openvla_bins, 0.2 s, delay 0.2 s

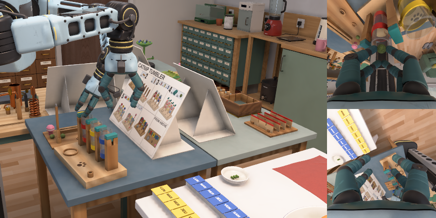R -112 -23 965, -3 93 37, -99 1 -12, 45, tips 18 -31 131, 19 30 131, -19 31 131, -19 -30 131. L -291 2 1299, -53 81 26, 10 36 -93, 16, tips 18 16 131, 19 -16 131, -19 -8 129, -19 7 129. Base. Camera 661, 4 -93 -36

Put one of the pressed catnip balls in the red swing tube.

128 128 128 128 128 128 104 128 128 128 128 128 128 128 128 128 128 128 128 128 128 128 128 128 128 30 128 132 129 128 123 130 128 129 128 128 127 128 128 128 128
